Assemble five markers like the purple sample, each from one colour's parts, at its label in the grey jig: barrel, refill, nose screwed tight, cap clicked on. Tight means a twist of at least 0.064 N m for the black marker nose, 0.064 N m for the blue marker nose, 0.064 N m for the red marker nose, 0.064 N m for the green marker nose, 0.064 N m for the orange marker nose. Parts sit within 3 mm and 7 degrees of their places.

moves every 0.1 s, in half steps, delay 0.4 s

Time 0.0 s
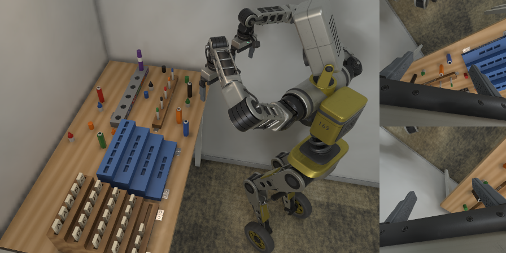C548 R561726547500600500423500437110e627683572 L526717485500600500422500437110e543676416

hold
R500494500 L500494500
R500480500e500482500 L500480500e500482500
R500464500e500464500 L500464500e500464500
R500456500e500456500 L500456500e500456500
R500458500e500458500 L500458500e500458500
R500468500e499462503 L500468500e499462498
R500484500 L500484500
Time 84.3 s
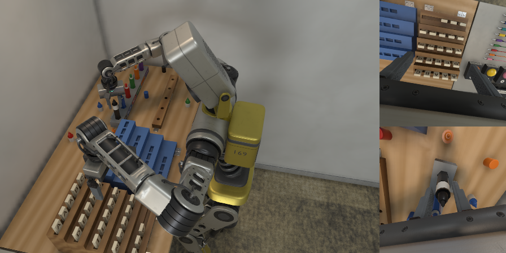C548 R415767516500600500407500462037e481701545 L442706377500600500474500404110e496665331

R500500500500508500500
R500500500500550500492
R500500500500594500500
R500500500500616500500
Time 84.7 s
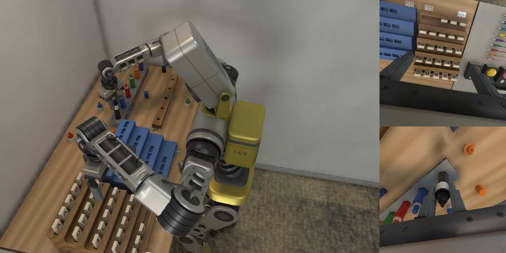C548 R415767516500600500439500420025e481701545 L442706377500600500474500404110e496665331

R500500500500620500500
R500500500501620502500e498488497
R500500500503620501500
R498500501502620499500
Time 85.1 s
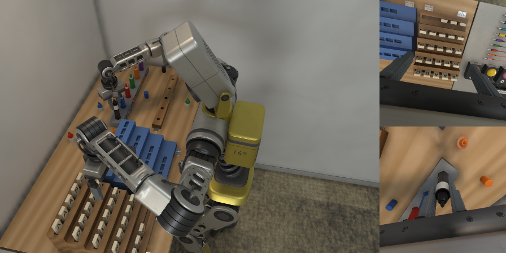C548 R416767516500600500422500438025e481701545 L442706377500600500474500404110e496665331

R499500503500620500500
R499500503501620502500
R501500502501620502500e498486497
R500500500502620499500
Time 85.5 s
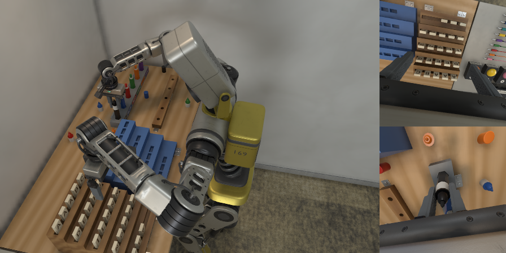C548 R416767516500600500405500532025e481699545 L442706377500600500474500404110e496665331

R500500500502620499500
R501500502502620499500
R501500502502620499500
R501500502502620499500e498484492
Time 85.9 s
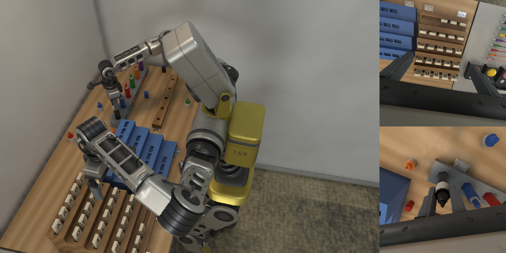C548 R415767516500600499466501594025e481697544 L442706377500600500474500404110e496665331

R501500502502620499500
R501500502502620499500
R501500502502620499500
R501500502502620499500
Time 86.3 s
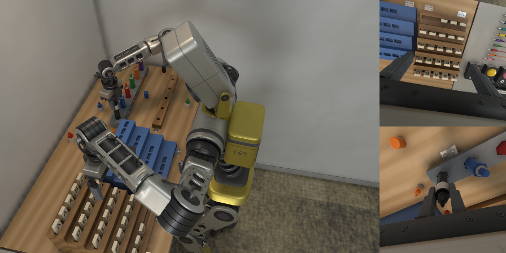C548 R415767516500600499552501585025e480695544 L442706377500600500474500404110e496665331

R500500500502620499500e497482488
R500500500502620499500
R501500502500610500500
R501500502500570500500
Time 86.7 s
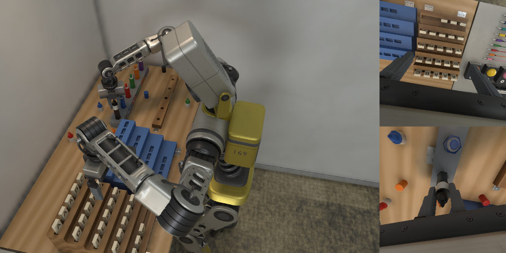C548 R415767516500600500599500513025e480692542 L442706377500600500474500404110e496665331

hold
hold
hold
R500500500500500500512
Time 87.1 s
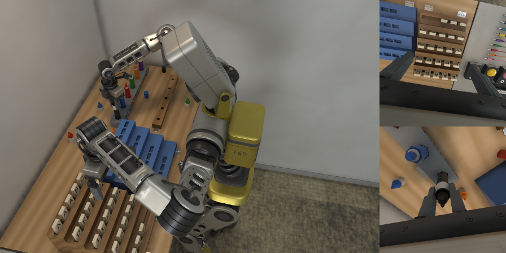C548 R415767516500600500574500433025e480689540 L442706377500600500474500404110e496665331

hold
R500498500
hold
R500500500502474499500
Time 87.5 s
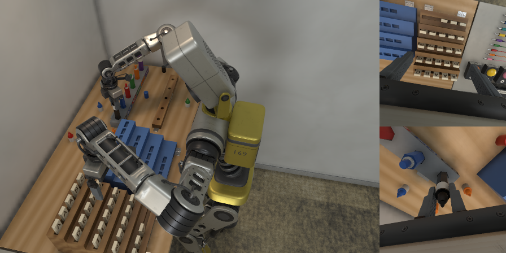C548 R415767516500600500566500425025e480689540 L442706377500600500474500404110e496665331

R500500500502426499500
R500500500500392500500
R500500500500382500500
R500502500500380500500
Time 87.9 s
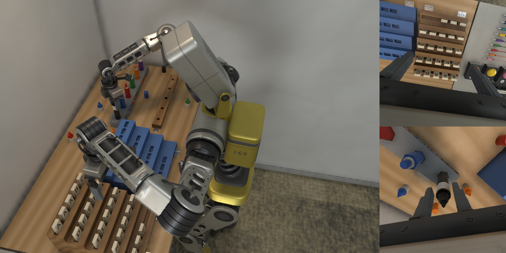C548 R415767516500600500568500426037e480689540 L442706377500600500474500404110e496665331

R500500500500380500500e500508504
R500500500500380500500
R500500500500380500500
R500500500500380500500
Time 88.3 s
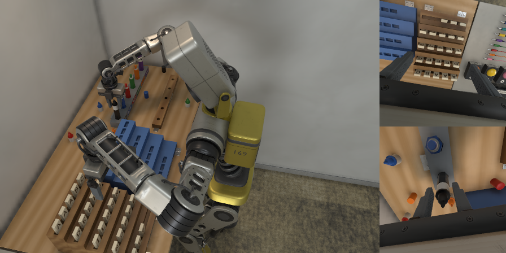C548 R416767516500600500600500495037e480692542 L442706377500600500474500404110e496665331

R500500500500382500500
R500500500500382500500
R500500500500380500500
R500500500500380500500e502506503
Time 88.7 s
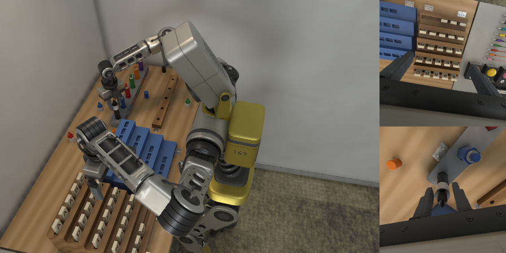C548 R415767516500600500566500575037e480694543 L442706377500600500474500404110e496665331

R500500500500380500500
R500500500500380500500
R500500500500380500500
R500500500500380500500
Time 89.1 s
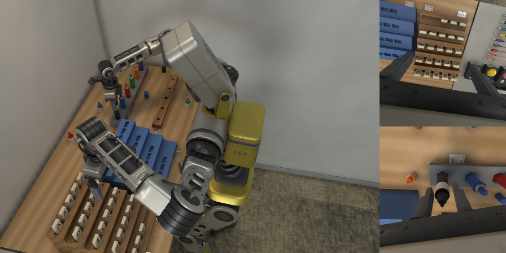C548 R415767516500600500484500599037e480697544 L442706377500600500474500404110e496665331

R500500500500380500500e497504499
R500500500500380500500
R500500500500380500500
R500502500500380500500
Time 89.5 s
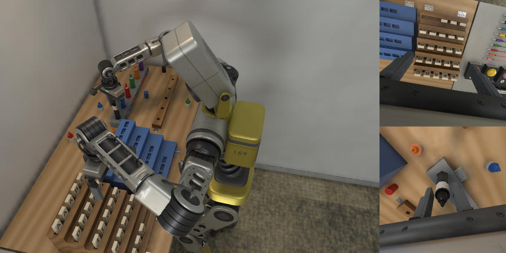C548 R415767516500600500413500549037e481699545 L442706377500600500474500404110e496665331

R500500500500380500500
R500500500500408500482
R500500500500454500500
hold
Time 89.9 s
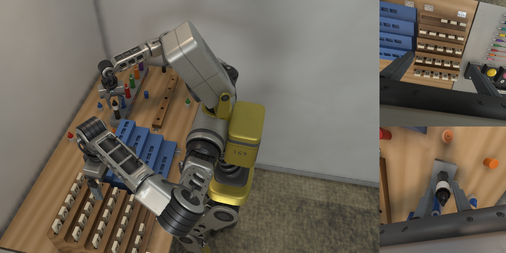C548 R415767516500600500407500462037e481700545 L442706377500600500474500404110e496665331

hold
R500500500500528500500
R500500500500574500492e498488497
R500500500502608499500
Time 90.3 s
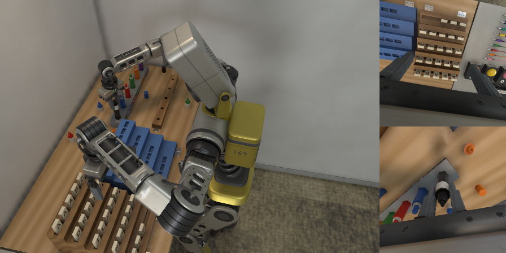C548 R415767516500600500440500420025e481702546 L442706377500600500474500404110e496665331

R500500500500618500500
R500500500500620500500
R500500500500620500500
R500500500500620500500
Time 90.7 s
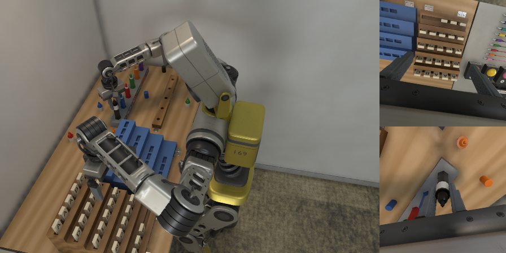C548 R415767516500600500416500446025e481701545 L442706377500600500474500404110e496665331

R500500500500620500500e500484496
R500500500500620500500
R500500500500620500500
R500500500500620500500
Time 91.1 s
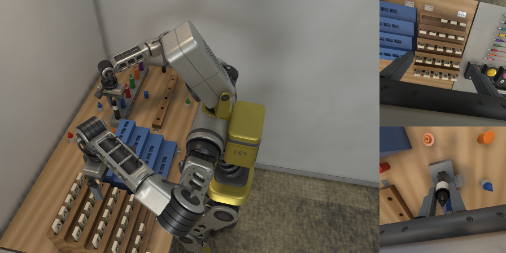C548 R415767516500600500405500532025e481700545 L442706377500600500474500404110e496665331

R498500501502620499500
R498500501502620499500
R501500502503620501500
R501500502501620502500
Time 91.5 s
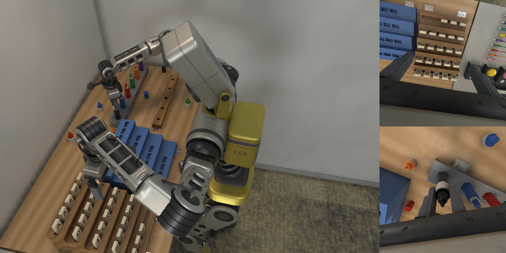C548 R416767516500600499466501594025e480697544 L442706377500600500474500404110e496665331

R499500503500620500500e499484494
R499500503502620499500
R500500500502620499500
R500500500502620499500
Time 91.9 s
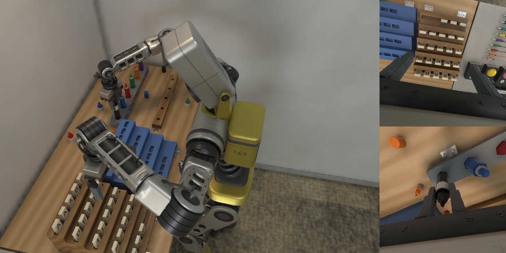C548 R415767516500600500552500586025e480696544 L442706377500600500474500404110e496665331

R501500502502620499500
R501500502502620499500
R501500502500620500500e499482491
R500500500500592500500
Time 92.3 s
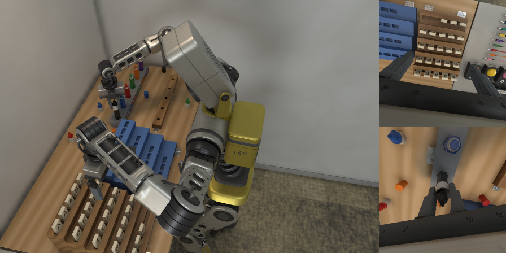C548 R415767516500600500597500524025e480693542 L442706377500600500474500404110e496665331

R500500500502546499500
hold
hold
R501500502500500500512
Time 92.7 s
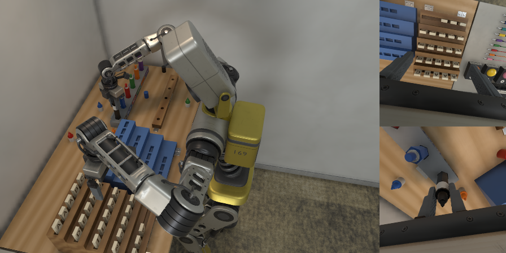C548 R415767516500600499574500432025e480690541 L442706377500600500474500404110e496665331

hold
hold
hold
R499500498500490500500
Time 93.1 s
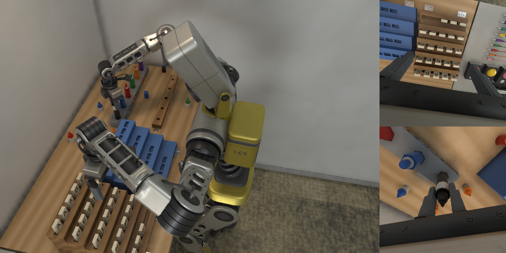C548 R415767516500600500566500424028e479689540 L442706377500600500474500404110e496665331

R499500498500452500500
R500502500500410500500
R501500502500390500500
R500500500500386500500
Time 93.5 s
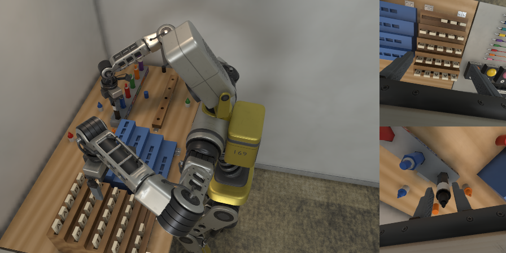C548 R415767516500600500566500425037e480689540 L442706377500600500474500404110e496665331

R500500500500384500500
R500500500500384500500
R500500500500386500500
R500500500500386500500e499508503
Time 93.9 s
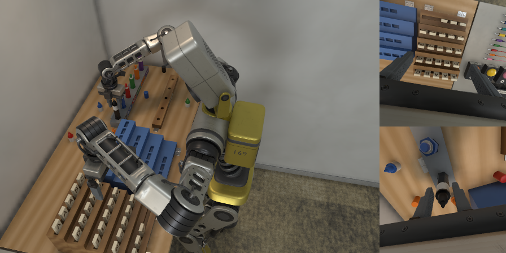C548 R415767516500600500598500481037e480691541 L442706377500600500474500404110e496665331

R500502500500386500500
R500500500500386500500
R500500500500384500500
R500500500500384500500
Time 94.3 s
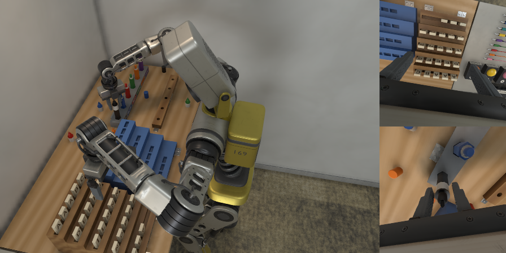C548 R415767516500600500579500562037e480694543 L442706377500600500474500404110e496665331

R500500500500386500500e501502502
R500500500500386500500
R499500498500384500500
R500500500499384498500
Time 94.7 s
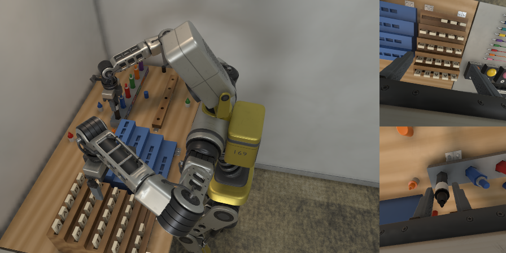C548 R415767516500600500504500600037e480697544 L442706377500600500474500404110e496665331

R501500502499386498500
R500500500500386500500
R500500500500386500500
R500502500500394500483
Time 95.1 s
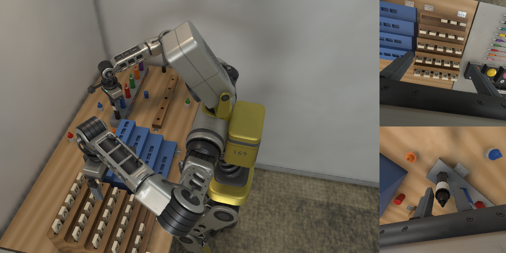C548 R415767516500600500427500569037e480698544 L442706377500600500474500404110e496665331

R500500500500432500500
hold
R500500500500496500500
R500500500500508500500
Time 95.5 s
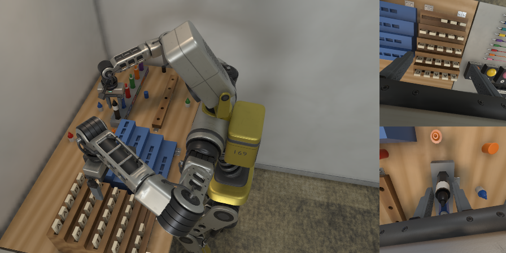C548 R415767516500600500400500491037e481700545 L442706377500600500474500404110e496665331

R500500500500548500492e498490497
R500500500500590500500
R500500500500610500500
R500500500500614500500
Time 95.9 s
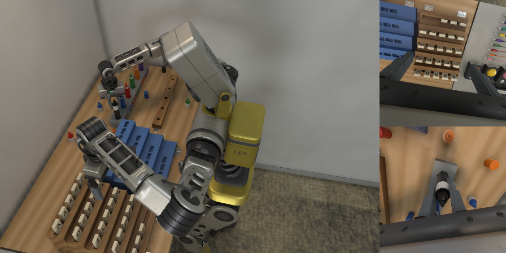C548 R415767516500600500404500472025e481701545 L442706377500600500474500404110e496665331

R500500500500616500500
R500500500501616502500e501486497
R500500500501614502500
R498500501500614500500
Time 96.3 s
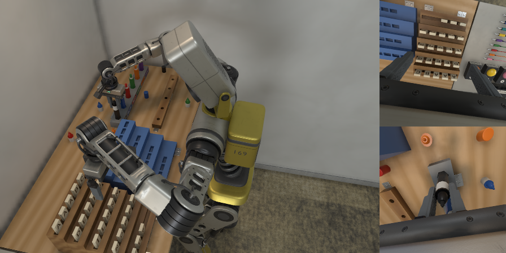C548 R416767516500600500403500526025e480700545 L442706377500600500474500404110e496665331

R498500501500616500500
R498500501503616501500
R498500501503614501500
R499500503501614502500e500484496
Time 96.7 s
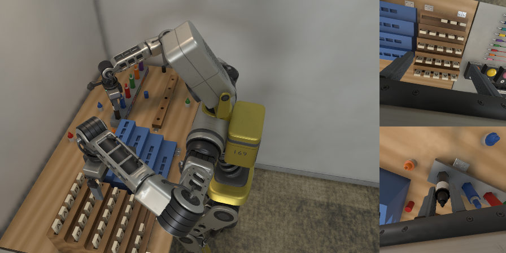C548 R416767516500600500466500594025e480698544 L442706377500600500474500404110e496665331

R499500503501616502500
R499500503502616499500
R498500501502614499500
R501500502502614499500
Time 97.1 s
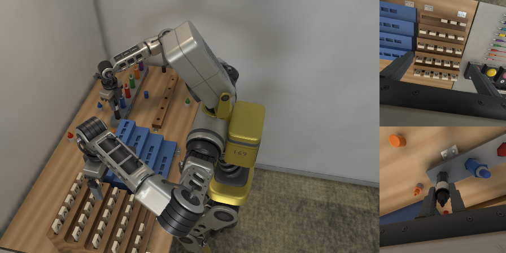C548 R416768516500600500549500587025e480696544 L442706377500600500474500404110e496665331

R501500502502614499500
R501500502502616499500e498480489
R501500502502616499500
R501500502502608499500
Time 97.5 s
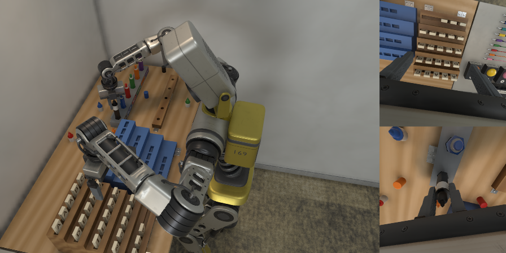C548 R415768516500600499598500520025e480694543 L442706377500600500474500404110e496665331

R501500502500568500500
R500500500500526500500
hold
hold
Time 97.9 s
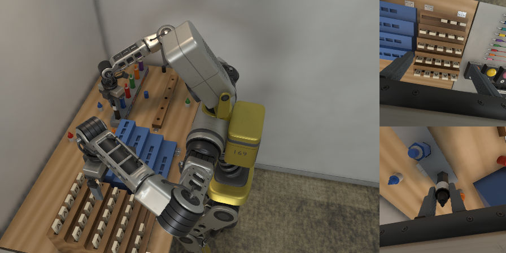C548 R415768516500600500585500448025e480690541 L442706377500600500474500404110e496665331

hold
hold
hold
hold
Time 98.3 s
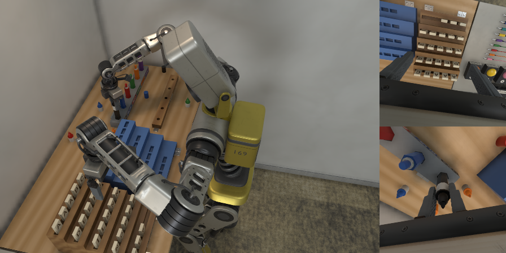C548 R416768516500600500566500425025e480689540 L442706377500600500474500404110e496665331

R498500501500502500519
hold
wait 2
R500482500500494500500
R500446500502484499500
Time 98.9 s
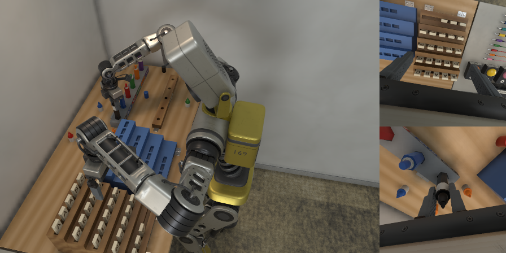C548 R416768516500600500566500425030e480689540 L442706377500600500474500404110e496665331

R493424504505464497506
R482430513509432492500
R468454524514406492500
R454484536515396494500
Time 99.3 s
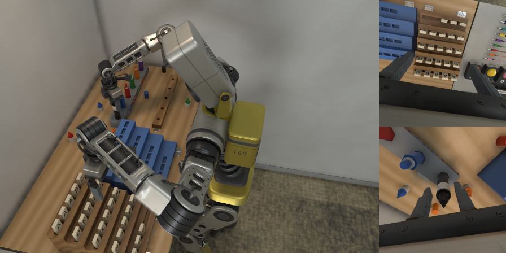C548 R415766516500600500567500426044e480689540 L442706377500600500474500404110e496665331

R450512541517394497500
R453536539519390501500
R456552535517388506500
R456560533515388510500
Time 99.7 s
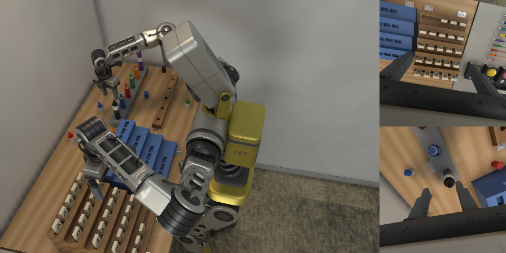C548 R411752519502600507593501463050e478686536 L442706377500600500474500404110e496665331

R456560533514390512500e510530529
R457560534511390515500
R459558533509396516500
R461556532505410516500
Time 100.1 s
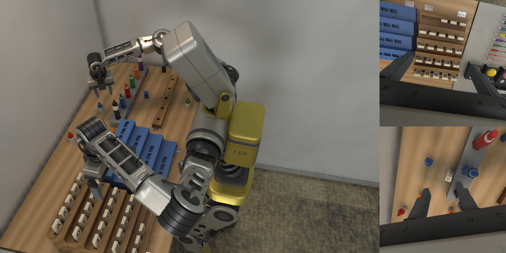C548 R401759528492598518591500542050e475692535 L442706377500600500474500404110e496665331

R469544525503434512500
R485522514501468506500
R495504503
hold
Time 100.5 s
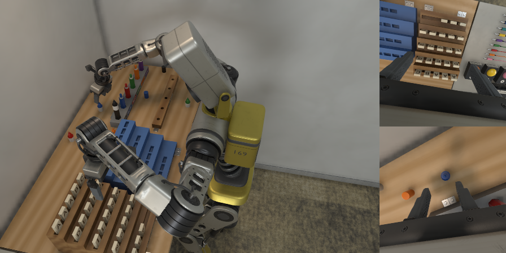C548 R392771535469595510532500595050e478701541 L442706377500600500474500404110e496665331

R500500500500500500500
hold
hold
R502534499
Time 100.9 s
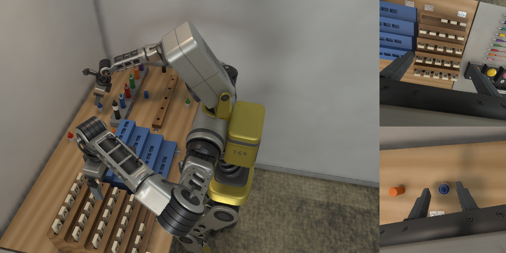C548 R388777538463593501503500600050e478708543 L442706377500600500474500404110e496665331

R502566499
R502570499
R499546498500500500460
R499522498500500500460
R500506500500500500460
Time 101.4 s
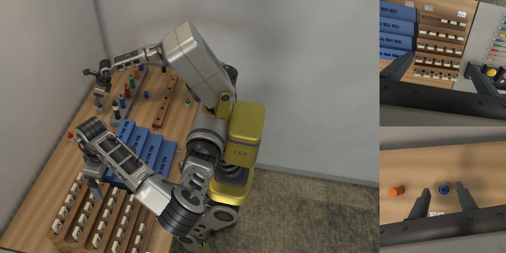C548 R388780538462593501503500600050e478709543 L442706377500600500474500404110e496665331

hold
R503496501500494500500
R515468498500462500500
R528436497500428500500
